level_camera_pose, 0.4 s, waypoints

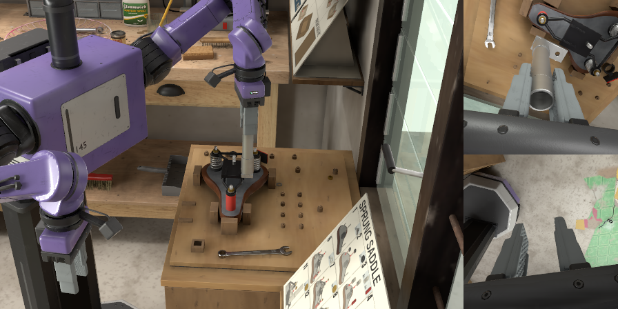R -265 756 810, 0 100 0, -17 0 -99, 34. L 43 712 1265, 0 100 0, -19 1 98, 25. Base. Camera 1793, 0 53 85, 100 -1 0
R434689452500600500483500401034 L511678566500600500481501598025 B500500500

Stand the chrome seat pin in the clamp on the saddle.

R434689453500600500483500401034 L504676570500600500481500598014
